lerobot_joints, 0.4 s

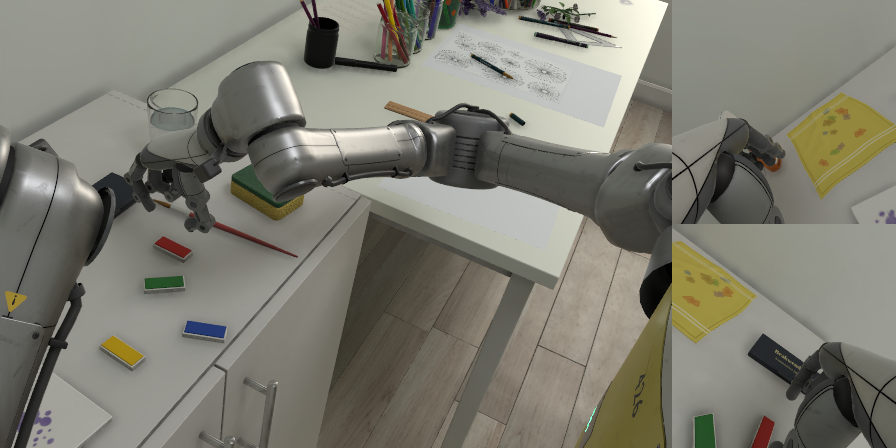R joints 50 45 -47 117 36 -93 67, 661 -171 58, 0 0 -100, 100 -3 0, 30, tips 14 19 122, 16 83 124, 7 47 80, -11 44 72. L joints 55 38 -23 120 43 -116 53, 644 201 204, 0 0 -100, -100 0 0, 104, tips 9 10 133, 25 -112 135, 6 -113 135, -11 -113 131. Torso joints 602. Camera 223 410 656, 27 -73 -62, -88 -45 15
{"right_j1.pos": 50.1, "right_j2.pos": 44.9, "right_j3.pos": -46.6, "right_j4.pos": 117.3, "right_j5.pos": 35.7, "right_j6.pos": -93.2, "right_j7.pos": 66.7, "right_grip.pos": 29, "right_thumb_x.pos": 14.5, "right_thumb_y.pos": 19.1, "right_thumb_z.pos": 122.5, "right_index_x.pos": 16.3, "right_index_y.pos": 82.6, "right_index_z.pos": 123.6, "right_middle_x.pos": 6.6, "right_middle_y.pos": 47.1, "right_middle_z.pos": 80.1, "right_ring_x.pos": -10.8, "right_ring_y.pos": 43.5, "right_ring_z.pos": 71.7, "left_j1.pos": 55.0, "left_j2.pos": 38.0, "left_j3.pos": -22.6, "left_j4.pos": 120.1, "left_j5.pos": 43.0, "left_j6.pos": -115.7, "left_j7.pos": 52.9, "left_grip.pos": 100, "left_thumb_x.pos": 8.8, "left_thumb_y.pos": 9.9, "left_thumb_z.pos": 133.1, "left_index_x.pos": 24.9, "left_index_y.pos": -112.5, "left_index_z.pos": 134.8, "left_middle_x.pos": 6.5, "left_middle_y.pos": -112.6, "left_middle_z.pos": 135.3, "left_ring_x.pos": -11.4, "left_ring_y.pos": -113.2, "left_ring_z.pos": 131.3, "t1.pos": 601.8}

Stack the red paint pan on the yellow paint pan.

{"right_j1.pos": 48.7, "right_j2.pos": 44.6, "right_j3.pos": -47.6, "right_j4.pos": 116.8, "right_j5.pos": 33.8, "right_j6.pos": -91.6, "right_j7.pos": 66.9, "right_grip.pos": 29, "right_thumb_x.pos": 14.2, "right_thumb_y.pos": 18.8, "right_thumb_z.pos": 122.6, "right_index_x.pos": 16.6, "right_index_y.pos": 82.2, "right_index_z.pos": 123.4, "right_middle_x.pos": 6.6, "right_middle_y.pos": 47.1, "right_middle_z.pos": 80.4, "right_ring_x.pos": -10.8, "right_ring_y.pos": 42.8, "right_ring_z.pos": 71.1, "left_j1.pos": 55.0, "left_j2.pos": 38.0, "left_j3.pos": -22.6, "left_j4.pos": 120.0, "left_j5.pos": 43.0, "left_j6.pos": -115.6, "left_j7.pos": 52.9, "left_grip.pos": 100, "left_thumb_x.pos": 8.8, "left_thumb_y.pos": 9.9, "left_thumb_z.pos": 133.1, "left_index_x.pos": 24.9, "left_index_y.pos": -112.5, "left_index_z.pos": 134.8, "left_middle_x.pos": 6.5, "left_middle_y.pos": -112.6, "left_middle_z.pos": 135.3, "left_ring_x.pos": -11.4, "left_ring_y.pos": -113.2, "left_ring_z.pos": 131.3, "t1.pos": 601.6}
